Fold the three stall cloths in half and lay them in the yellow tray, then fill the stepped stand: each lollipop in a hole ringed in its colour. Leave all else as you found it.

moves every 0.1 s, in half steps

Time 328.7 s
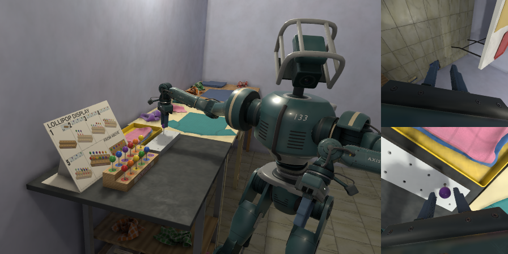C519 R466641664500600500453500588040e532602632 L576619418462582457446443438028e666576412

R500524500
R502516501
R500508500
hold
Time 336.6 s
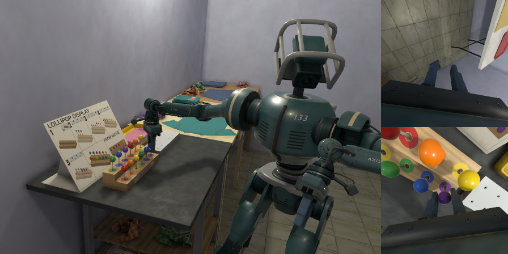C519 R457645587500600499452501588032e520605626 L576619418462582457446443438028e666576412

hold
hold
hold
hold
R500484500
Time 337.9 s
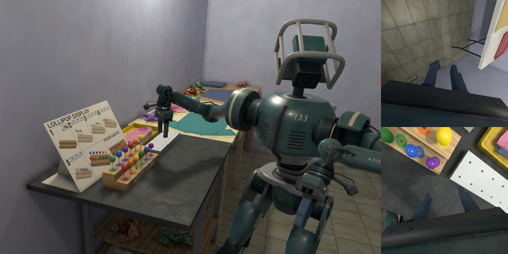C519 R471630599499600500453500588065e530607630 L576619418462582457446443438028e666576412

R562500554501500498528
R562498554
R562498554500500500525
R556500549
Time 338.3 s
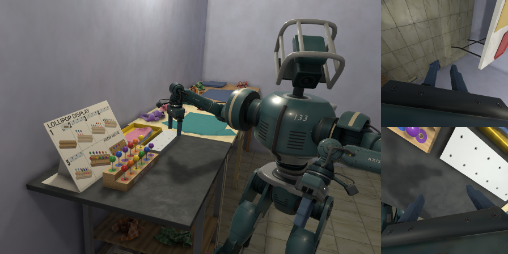C519 R485629611499600500453500588101e547606633 L576619418462582457446443438028e666576412

R549500540501500498514
R536500531
R525500521
R512500511
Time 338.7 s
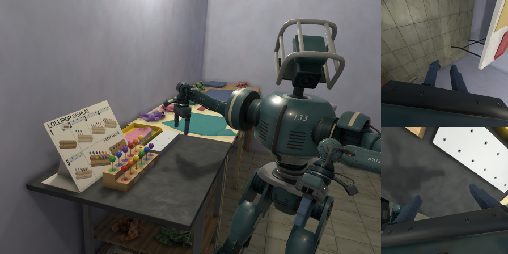C519 R492629617500600500453500588110e557606634 L576619418462582457446443438028e666576412

hold
hold
hold
hold
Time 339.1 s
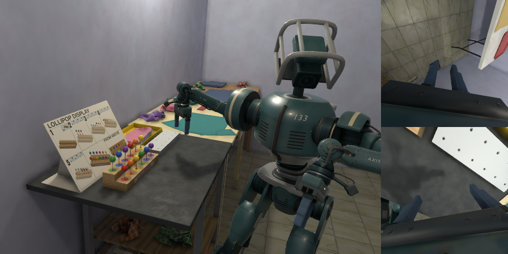C519 R492629617500600500453500588110e558606634 L576619418462582457446443438028e666576412

hold
hold
hold
hold
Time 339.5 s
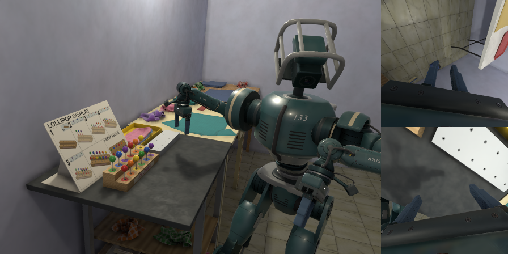C519 R492629617500600500453500588110e558606634 L576619418462582457446443438028e666576412

done
